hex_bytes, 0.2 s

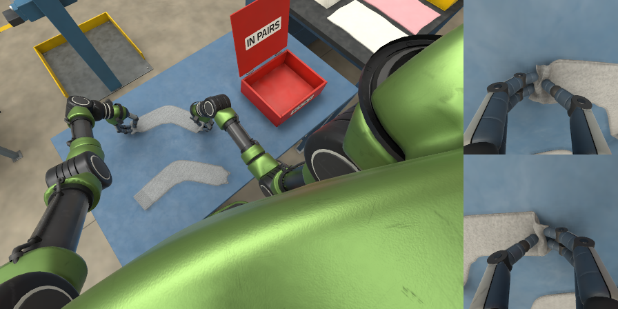R -134 835 454, -9 99 5, 90 10 -43, 10, tips 0 -12 145, 12 13 146, -12 17 145. L -450 835 446, 8 100 6, 85 -10 52, 7, tips 0 10 145, 12 -12 146, -12 -17 146. Base. Camera 852, 0 94 35, 100 0 0

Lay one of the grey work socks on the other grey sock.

8077F2806800800800F7E80081F7FF8007E37FF8007EE8047FE8197FB800800800FF78007DB80080081F7FD800817803800800800
